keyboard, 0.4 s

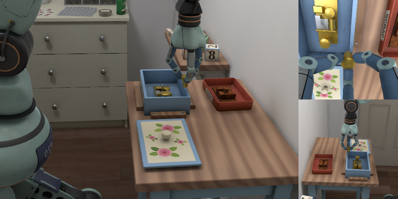R 113 438 972, 1 100 -1, 93 -1 -37, 19, tips 0 -17 145, 15 9 145, -15 9 146. Base. Camera 541, 1 47 88, 100 -2 0

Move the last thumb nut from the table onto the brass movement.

> a46 f5 w73 q14 x15
